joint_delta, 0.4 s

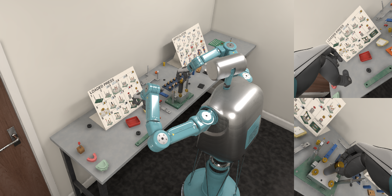R joints 114 47 -99 125 64 -79 82, 484 -160 186, 0 0 -100, 100 0 0, 17, tips 16 30 124, 24 62 125, 6 63 125. L joints 116 80 -76 123 85 -88 42, 436 350 297, 0 1 -100, -100 1 0, 20, tips 17 -23 106, 17 -71 107, 7 -44 74. Torso joints 287. Base. Camera -392 1235 1388, 50 -58 -64, -75 -66 0

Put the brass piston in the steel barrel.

R497500499501496501502485t500506498i499496499m500496498 L500500500500500500500499t500500500i500500500m500500500 B500500500
